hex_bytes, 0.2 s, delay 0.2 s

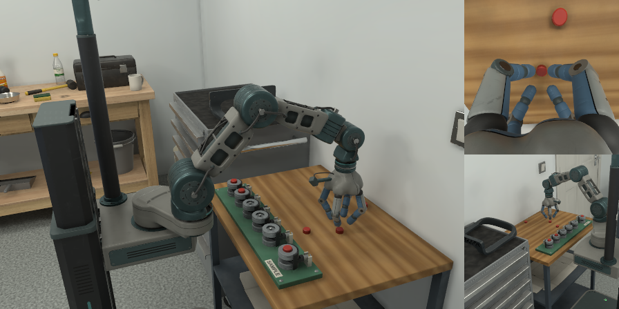R 307 659 1057, 0 100 0, 52 0 86, 36, tips 0 -28 157, 28 0 158, 0 27 157, -28 0 157. Base. Camera 714, -1 39 92, 100 3 0

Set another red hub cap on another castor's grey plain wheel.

7FF800876800800800C5C800800800800800800800800800800800800800800800
